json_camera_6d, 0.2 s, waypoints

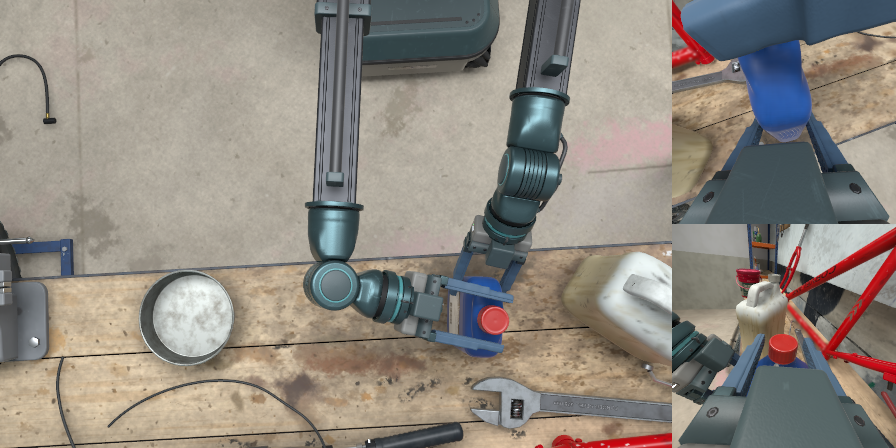R 220 133 909, 95 23 19, -22 97 -8, 56. L 218 105 1037, -14 71 69, -98 -21 2, 58. Camera 1135, 0 -8 -100
{"right": {"position": [0.220, 0.133, 0.909], "rotation": [0.204, -0.033, -0.978, -0.218, 0.973, -0.078], "gripper": 0.056}, "left": {"position": [0.218, 0.105, 1.037], "rotation": [-0.161, 0.668, -0.726, -0.977, -0.210, 0.024], "gripper": 0.058}}

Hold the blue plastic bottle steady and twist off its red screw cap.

{"right": {"position": [0.219, 0.133, 0.909], "rotation": [0.182, 0.026, -0.983, -0.494, 0.867, -0.068], "gripper": 0.056}, "left": {"position": [0.218, 0.104, 1.037], "rotation": [-0.158, 0.666, -0.729, -0.977, -0.213, 0.018], "gripper": 0.048}}
